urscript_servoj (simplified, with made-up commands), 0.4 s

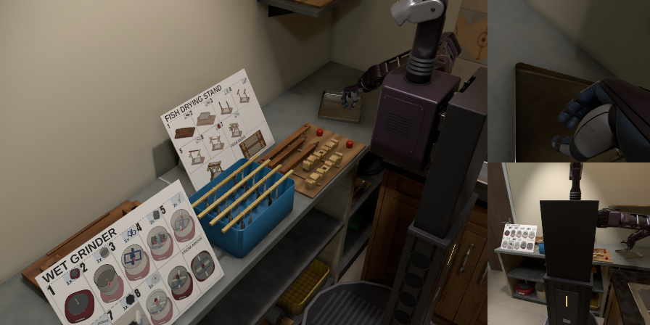R joints 78 84 -115 93 -138 24 -117, 431 -471 53, 2 -1 -100, 96 -26 2, 16, tips 13 25 105, 19 53 106, 5 53 105, -8 33 55, -18 32 50. Torso joints 705. Base. Camera -299 1182 1079, 48 -64 -60, -79 -61 1
servoj([1.3546, 1.4642, -2.0141, 1.6306, -2.4117, 0.4141, -2.0484])
rq_move(205)
set_thumb([0.013, 0.025, 0.105])
set_index([0.019, 0.053, 0.106])
set_middle([0.005, 0.053, 0.105])
set_ring([-0.008, 0.033, 0.055])
set_little([-0.018, 0.032, 0.050])
set_torso([0.705])
set_base([0.000, 0.000, 0.0000])

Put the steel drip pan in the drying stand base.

servoj([1.4129, 1.2483, -2.0456, 1.2863, -2.0737, 0.2923, -2.3426])
rq_move(204)
set_middle([0.005, 0.054, 0.105])
set_ring([-0.009, 0.034, 0.056])
set_little([-0.017, 0.032, 0.050])
set_base([0.000, 0.000, -0.0001])
